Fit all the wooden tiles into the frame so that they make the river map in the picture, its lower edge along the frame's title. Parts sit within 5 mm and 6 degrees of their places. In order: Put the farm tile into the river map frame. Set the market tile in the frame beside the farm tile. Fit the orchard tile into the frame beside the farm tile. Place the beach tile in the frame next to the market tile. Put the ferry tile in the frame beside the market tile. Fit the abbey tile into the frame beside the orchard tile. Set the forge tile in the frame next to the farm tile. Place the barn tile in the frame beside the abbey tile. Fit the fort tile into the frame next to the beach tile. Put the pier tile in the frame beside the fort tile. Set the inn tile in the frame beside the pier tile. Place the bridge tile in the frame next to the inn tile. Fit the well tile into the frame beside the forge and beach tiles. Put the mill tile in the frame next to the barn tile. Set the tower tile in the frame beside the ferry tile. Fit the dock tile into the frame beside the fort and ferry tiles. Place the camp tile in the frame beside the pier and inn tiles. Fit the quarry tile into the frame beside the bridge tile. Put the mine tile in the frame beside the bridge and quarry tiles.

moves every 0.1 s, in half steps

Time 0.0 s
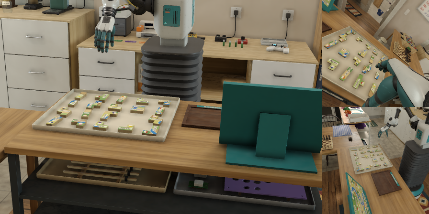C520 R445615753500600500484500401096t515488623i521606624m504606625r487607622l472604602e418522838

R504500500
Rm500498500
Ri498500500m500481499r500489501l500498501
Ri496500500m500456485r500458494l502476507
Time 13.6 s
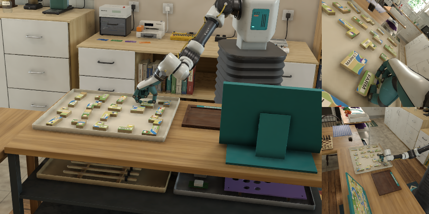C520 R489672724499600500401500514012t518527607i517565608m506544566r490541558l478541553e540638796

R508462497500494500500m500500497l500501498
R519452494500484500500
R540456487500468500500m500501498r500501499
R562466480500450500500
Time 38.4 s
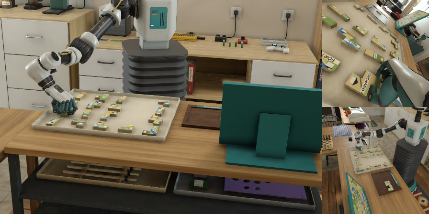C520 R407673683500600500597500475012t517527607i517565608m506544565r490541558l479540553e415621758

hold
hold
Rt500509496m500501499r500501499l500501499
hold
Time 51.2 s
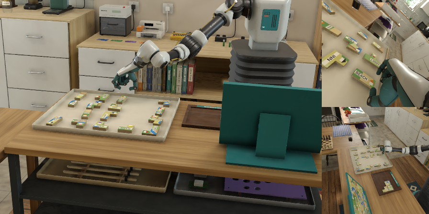C520 R465663740500600500402500521023t517521606i517574608m506544574r490540566l479539559e541623798

R490536511
R493536510
R496534507
R500532504
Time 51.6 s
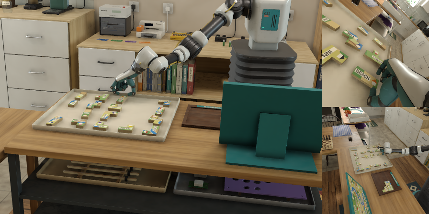C520 R464670741501600500402501521023t517521606i517574608m506544574r490540566l479539559e542624798

R502522501
R502514501
R502506501499502502500
R502502501
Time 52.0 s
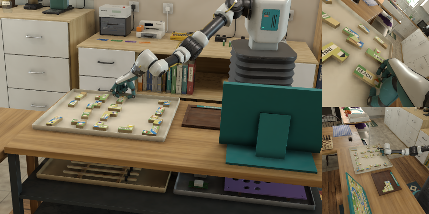C520 R463673741500600500402500522023t517521606i517574608m506544574r490540566l479539559e542624797

hold
Rt500506500i500494500
Rt501512500i501488500
Ri501488500
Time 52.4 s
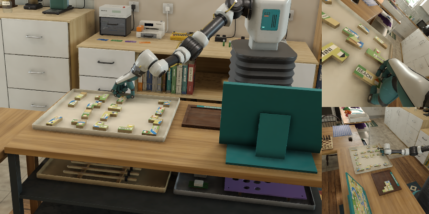C520 R463673741500600500403500522012t517527607i517566608m506544574r490540566l479539559e543624797

Rt501508500i501495500
Rt499497499i500498498
Rt500500497i501494496m500500498r500500498l500501498
Rt500505496i502490495m500500497r500500497l501500497
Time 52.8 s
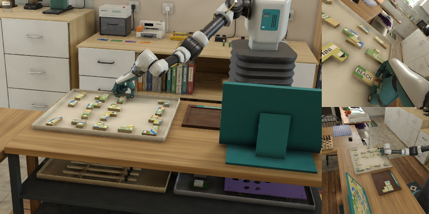C520 R463673741500600500403500522013t517526606i518564607m506544573r490540565l478539558e542624797

Ri502492497m500500497l501501497
Rt501510496i502490496m500500497r500500497l501501498
Rt501510496i502489496m500500497r500500497l501500498
Ri501488495m500500497l500500498
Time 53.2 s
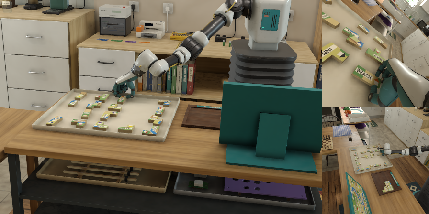C520 R463673741500600500403500522012t518527606i519565608m506544569r490540561l479540555e543624797

Rm500500497r500500497l500500498
hold
Rm500500497r500501497l500501498
R502496501
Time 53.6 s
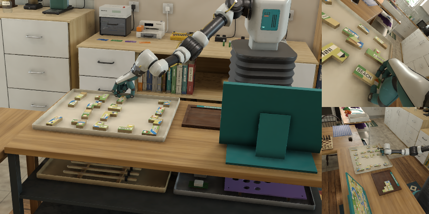C520 R463673741500600500402500522012t518527607i517565608m506544565r490541558l479541553e542624797

R502484501
R507468499500496500500m500501498r499501499l500501499
R517456498500492500500
R540454492500484500500
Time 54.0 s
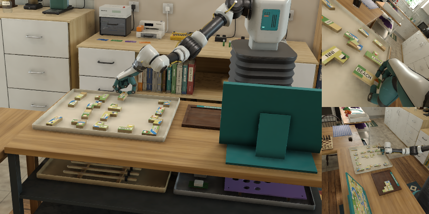C520 R466666740500600499402500519013t518527607i517565608m506545563r490542557l478542552e541624799

R570460482500470500500r500501499l500500499
R597474474500458500500
R612488470501452498500
R616498468501450498500
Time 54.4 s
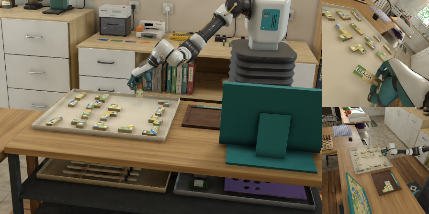C520 R485661735500600500401500490013t518527607i517565608m506545563r490542556l478542551e540631810

R619502467501450498500
R619502467501450498500
R619502467501448498500
R617502466499448497500
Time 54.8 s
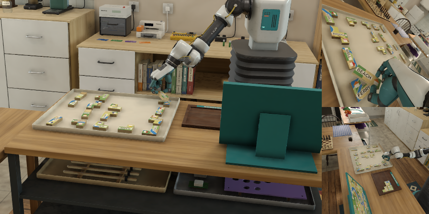C520 R508661728500600501410500456013t518527607i517565608m506545563r490542556l478542551e546638814

R617502466498450499500
R616500468498450499500
R616500468501450498500
R616502468501450498500
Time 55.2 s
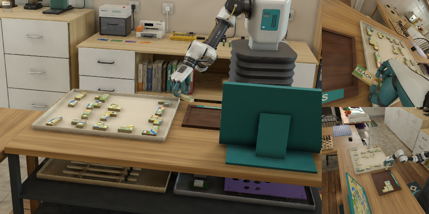C520 R532661721500600501431501427013t518527607i517565608m506545563r490542556l478542551e558646812

R617504466500450500500
R616506468500450500500
R616510468498448499500
R613516468499450497500
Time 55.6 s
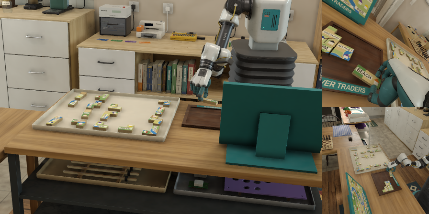C520 R555663714500600500461500408013t518527607i517565608m506545563r490542556l478542551e574651807

R606520469501454498500
R587520475500464500500
R555516486500476500500
R528510494
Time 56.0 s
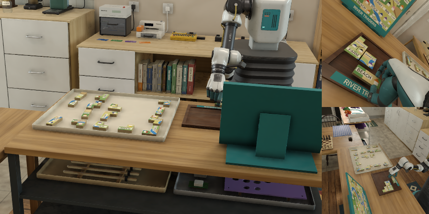C520 R570666709500600501483501401013t518527607i517565608m506545563r490542556l478542551e587652803

R510506498498496499500
R504502502
R501500503
hold
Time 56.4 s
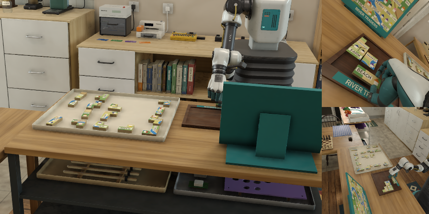C520 R570667709500600500484500401013t518527607i517565608m506545563r490542556l478542551e588653803

hold
Rt499510495
R502502501501500498500
R500504500502498496500
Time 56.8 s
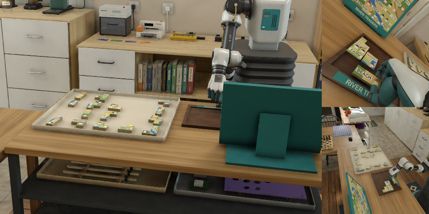C520 R571667709501600501484501401013t518527607i517565608m506545563r490542556l478542551e588653804

R500504500503496495500
R500504500504496493500
R503508499
R503512499
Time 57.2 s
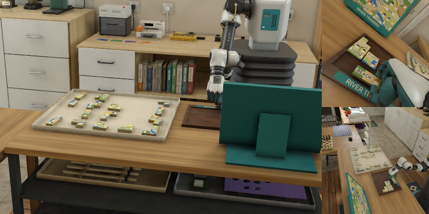C520 R570668709505600503486503401013t517527607i517565608m506545563r490542556l478542551e585652803

R502518501
R501518503
R501516503
R502510505
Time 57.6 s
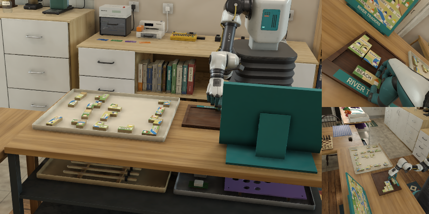C520 R570671709505600503486503401013t517527607i517565608m506545563r490542556l478542551e585653804

R503506506t499505498i501493497
Rt500501500i500499500
R504504502t500498500i500502500
Rt499495501i499504500
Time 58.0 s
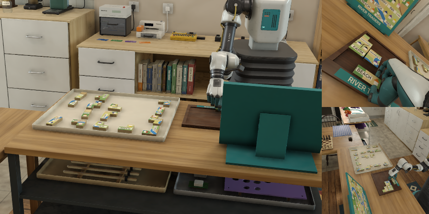C520 R571672710504600503486503401014t517526607i517566609m506545563r490542556l478542551e585653805

Rt499495500i499505500
Rt500497500
Rt500500499i500502499m500499505r500498503l500499501
R502498501m500500506r500498506l501498505
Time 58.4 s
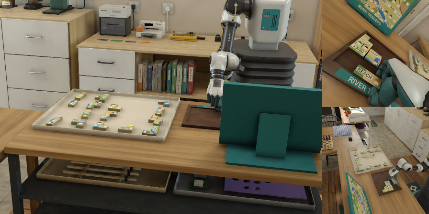C520 R571672710505600503486503401020t517523607i517571608m506544566r490541558l478541551e586653805

R502490501m500500506r500498506l500499504
R499480502m500500506r500500503l500499503
R492466503m500499505r500500502l501498503
R480458508t500497500i500503500r500500502
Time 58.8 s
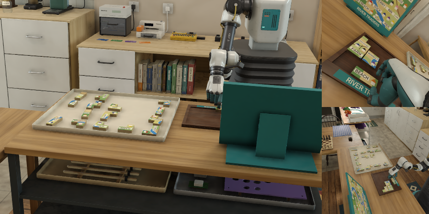C520 R569667710504600502486503401019t517523607i517571608m506544573r490540563l479538557e584652804

R456458516m500500502l501499502
R429468524r500500502l500500501
R408482529499500502500r500500502l500501501
R403494531
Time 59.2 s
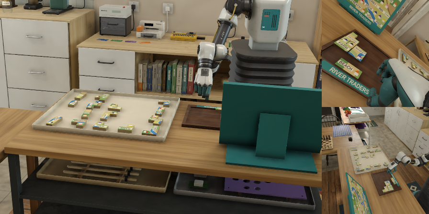C520 R554661715504600502486503401024t517520607i517574608m506544574r490540565l479538558e568649808

R402500533499502502500l500501501
R400500532l500500501
R402502533497502501500
R402504533496502503500
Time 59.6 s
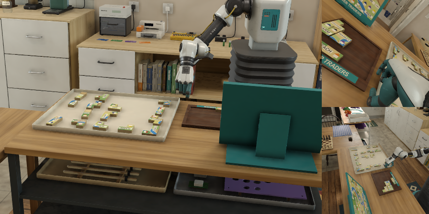C520 R534662721503600501485502401024t517520607i517574608m506544574r490540566l478539559e545639820

R400510532
R401514530
R406518530499502502500
R414520527498502504500
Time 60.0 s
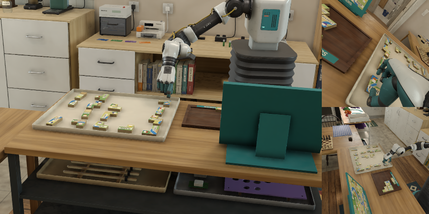C520 R514664728501600500484501401024t517520607i517574608m506544574r490540566l478539559e530624830

R441518519
R468514510
R488508505
hold
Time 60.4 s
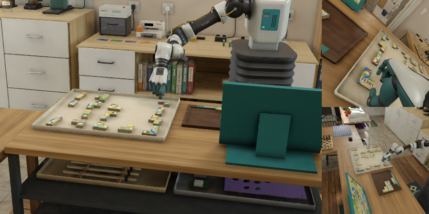C520 R507667730501600500484500401024t517520607i517574608m506544574r490540566l478539559e526619833

hold
hold
R504510502
R505520503
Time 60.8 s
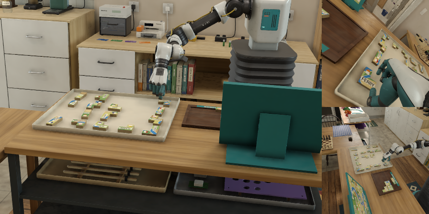C520 R508668730501600500484500401024t517520607i517574608m506544574r490540566l478539559e526619833

R504528502499502502500
R504530502
R502524501
R503514499
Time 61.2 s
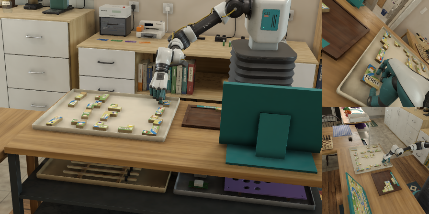C520 R508673730500600500483500401023t517520607i517574608m506544574r490540566l478539559e529623833

hold
R502504501
hold
Rt501512500i501488500
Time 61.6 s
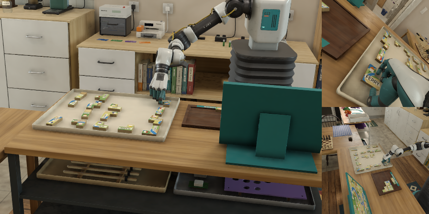C520 R508673730500600500483500401023t517521607i517573608m506544574r490540566l478539559e530624832

hold
Ri501489500
Rt499500500i500499499
Rt500500497i501495496m500500498r500500498l500501499
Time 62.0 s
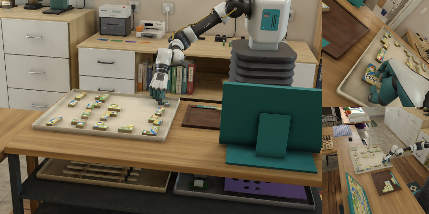C520 R508673730500600499483499401013t517527608i517566609m506544574r490540566l478539559e530624833

Rt500504496i502491495m500500497r500500497l501500497
Rt501507496i502491495m500500497l501501497
Rt501508497i502489496m500500497r500500497
Rt500509497m500500497r500500497l501501498
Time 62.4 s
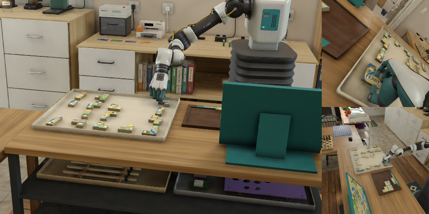C520 R508673730500600500483500401012t518527606i518565608m506544570r490540562l479540556e530624833

Rm500500497l500500498
Rm500500497r500500497l500500498
R502498501
R502488501t500509496i502488495m500500497r500501497l500501498
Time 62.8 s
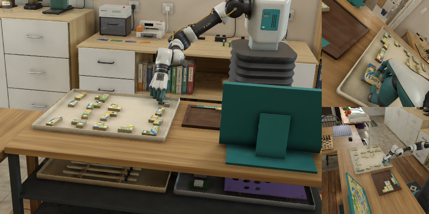C520 R508673730500600499483499401012t518527607i518565608m506544567r490540559l479540554e529624833

R503476499
R512460495m500500497l500501498
R524452488m500501498r500501499
R551456470
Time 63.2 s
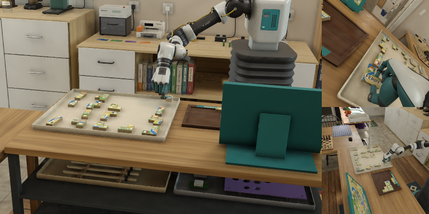C520 R511665728500600500483499401012t518527607i518565609m506545564r490541557l478541552e527621832

R576466454
R596482441m500500499r499501499l500501499
R598494440500502500500
R604502439
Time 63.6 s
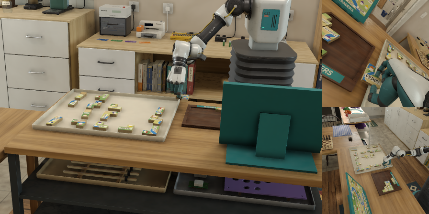C520 R529661716500600499482499402013t518527607i518565609m506545563r490542556l478542551e542636819

R604504439
R604510439500502500500
R600516441
R596520444
